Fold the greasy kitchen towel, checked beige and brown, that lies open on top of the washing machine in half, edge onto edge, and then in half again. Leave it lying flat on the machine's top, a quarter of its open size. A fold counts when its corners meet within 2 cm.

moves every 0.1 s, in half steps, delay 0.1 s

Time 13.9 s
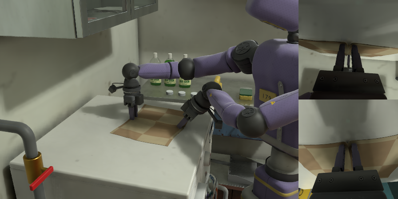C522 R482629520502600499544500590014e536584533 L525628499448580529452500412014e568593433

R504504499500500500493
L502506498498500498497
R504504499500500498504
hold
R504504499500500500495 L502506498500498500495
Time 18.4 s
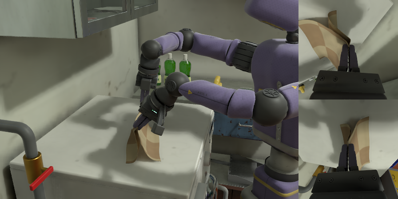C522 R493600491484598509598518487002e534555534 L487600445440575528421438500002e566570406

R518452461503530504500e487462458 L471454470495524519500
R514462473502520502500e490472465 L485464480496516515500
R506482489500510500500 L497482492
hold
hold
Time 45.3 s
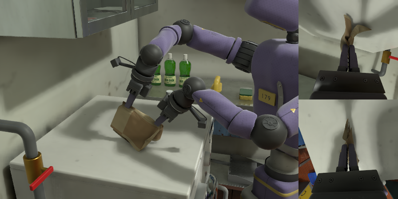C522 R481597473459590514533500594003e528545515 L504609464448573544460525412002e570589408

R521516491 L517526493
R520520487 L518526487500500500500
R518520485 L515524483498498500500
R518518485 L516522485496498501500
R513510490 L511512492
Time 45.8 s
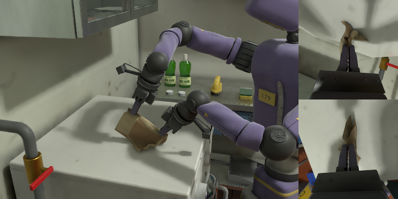C522 R485602470459590515534500594003e528546513 L507615462449573546459526413002e574593406

hold
L504500499
hold
R504498499500500502500
hold
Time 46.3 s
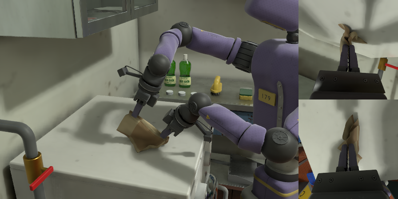C522 R486603469458590515534500594003e527547513 L508617461449573545460525412002e575594405

hold
hold
hold
hold
hold
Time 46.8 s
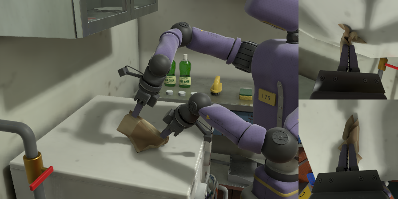C522 R486603469458590515533500594003e527547513 L508616461449573545460525412002e575594405

hold
R508494511497514492500 L510482496492512499500
R514488522494528487500 L513468496484524499500
R518488525494534487500 L513468496483530497500
R524492520494534489500 L515476495485532496500
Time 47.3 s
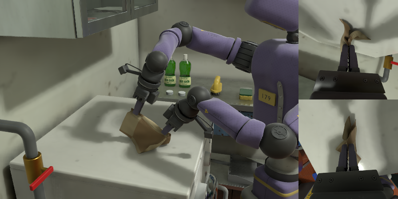C522 R488601472466593517546501589003e528547514 L509612460455577544450519416002e573590404

R529494517495536493500 L515482493488534498500
R535494517497536494500 L515488493489536498500
R539494518497536494500e505490505 L517492495490536500500
R540496520497536496500e506492509 L518494497492536499500
R542498519498538498500 L515496495492536499500
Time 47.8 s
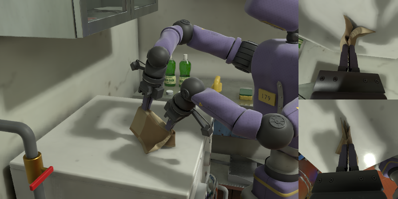C522 R496600477479595522573500568003e529545517 L513609459472583548425512435002e570584404

R542498519497538496500 L515496495492536499500
R539498518495536497500 L516496497493536497500
R539498516498536498500 L514498498495536497500
R540500512498534498500 L514500498495536495500
R542500507498534498500 L516500497495536493500
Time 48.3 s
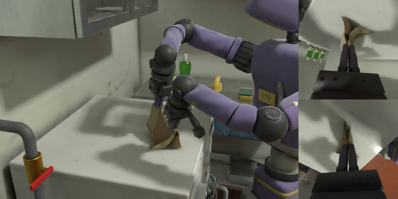C522 R506600482489596525592501539003e531545522 L516609458491587549407511464002e568581407

R541500505498534498500 L515502495495534493500
R543502503498532498500 L513502496495534495500
R543504503498534500500 L512502498497536494500
R541506501498536500500e502496502 L510506500497536496500
R535512500497536505500 L506510499498532500500
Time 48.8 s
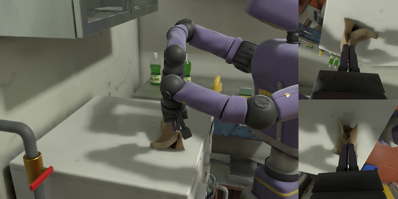C522 R517601484497597525600501508003e532546525 L518610458513588545401516496002e564577414

R531520501497534509500 L502514500499530504500
R529530501498532512500 L498520500499526508500
R526536500499532516500e492520499 L496524501500524510500
R526536498497532519500e491520493 L496522501502520510500
R524534496497530521500e490516487 L498520500502518510500
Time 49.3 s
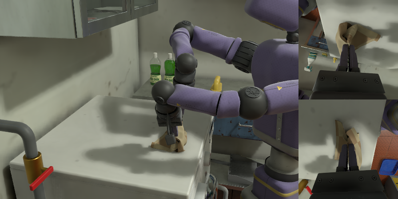C522 R525610484492597524595514473003e531548526 L516616458519589541403511523002e562574425

R521532492499528520500 L500518500500516512500
R521530491497526519500 L500516500498512512500
R519530491497524519500 L500514500500510510500
R517528493497520519500 L502510502500508510500
R512516496498512511500 L504506499
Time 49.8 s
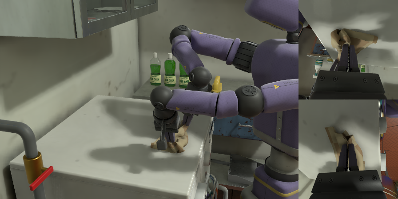C522 R529619482480595525582530452003e528551519 L514620459515591538406501535002e562575427

L506500497501500504500
R504498499 L508498499
hold
hold
hold
hold
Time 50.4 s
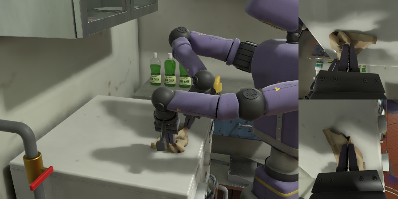C522 R530620482479595525581531450003e528552519 L514621459514591538406500535002e562576426

R502498500 L510496498
hold
L510498498
R502500500
L508498499
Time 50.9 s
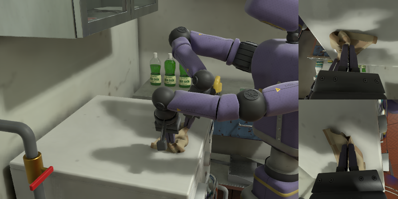C522 R530620482479595525581531450003e528552519 L514621459514591538406500534002e563577424

hold
hold
R504498499502502502513 L508498499500500500516
hold
R502498498500500500500
hold
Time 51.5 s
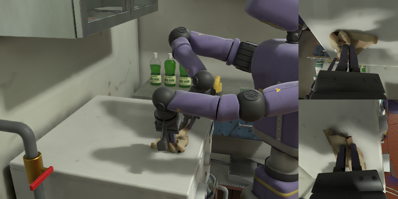C522 R530620482479594526581532450016e527552518 L515621459514591538406500534010e563577424

R504498499
hold
R506486497 L505486495
R509466492 L502464488
R504460489498492500506 L505456481500494500500
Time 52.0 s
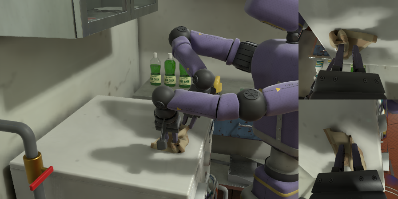C522 R530616481479594525581531450016e528550518 L514617458514591538406500535018e562575424

R494472489498478498500 L515462477500482500500
R484484488497468496500 L519474481500474500504e511504443
R480490489497464494500 L516484485500470500500
R480494491495464495505 L511490490500468500500
R480496491495464497500 L509492494502470500500
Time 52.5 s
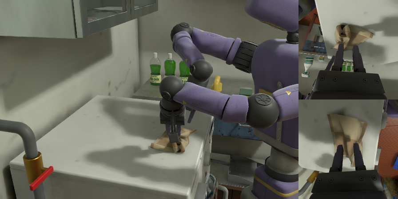C522 R526612478477596516593526474027e530549523 L516611453504592540401500511022e565576411

R480496489497462496500e504500510 L511494494500470500504
R480496487497462494500e504500510 L509494492500470500500
R480496489497464494503e503502508 L509494492500470500500
R482498491499464494500 L509496494500468500500
R482498489499462494500 L509496494500468500500
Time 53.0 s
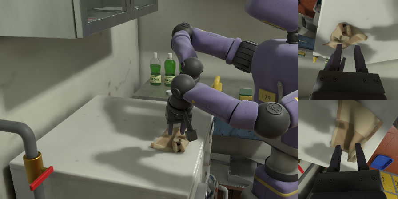C522 R520611475479597506598521504030e531549526 L518610452494592540401500485026e568578405

R482498489499462494500 L509496492502470500500
R480498489499464494500 L509494490502470500500
R480498489499464494500 L509494490500470500500
R482498489501462494500 L511496490500470500500
R482498489501462496500 L511496490500468500500
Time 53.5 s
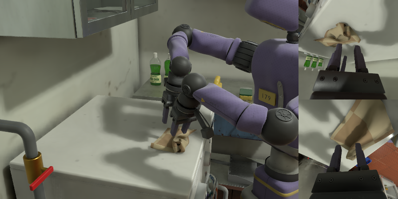C522 R514611472484599499591515538030e531551527 L519609450482591537410500457026e571579400

R482498489501464496500 L510494488500468500500
R482500489501464494500 L511494490500470500500
R480500489503462493500 L511496490500470500500
R480500489503462495500 L510496488500470500500
R482502489503462495500 L510494488500470500500
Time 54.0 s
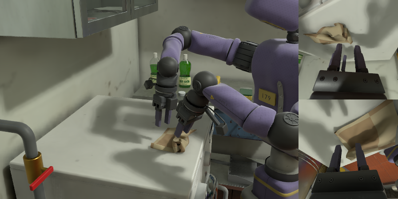C522 R507612470492600497573509568030e529552524 L521608447472591530427500432026e574580396

R482502489503464495500 L510494488500470500500
R482502489503464495500e492500473 L511496490500470500500
R482502491503464495500e491500469 L511498490500470500500e501496496
R482502491504462497500 L510498488500468500500e501494496
R482504489506462497500 L510496488500468500500
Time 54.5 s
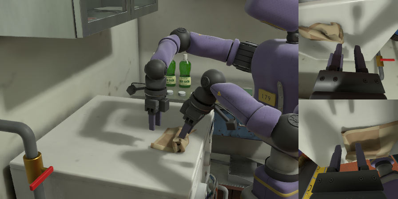C522 R502613467498600498546503589030e527553518 L523607444464591520450500414026e575580394

R487504492504472497500 L509498492500476500500
R495500497502488500500 L505500495
hold
R504498499
R504498499500500500500
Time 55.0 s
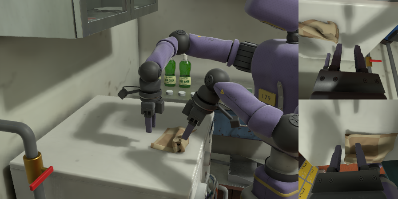C522 R499613465500600500530500595030e526554514 L524607442462591515462500407026e576580393

L504498499
hold
R508508499504506499496
R513524494512516496500
R517534491513520496500
R515538493512516496500
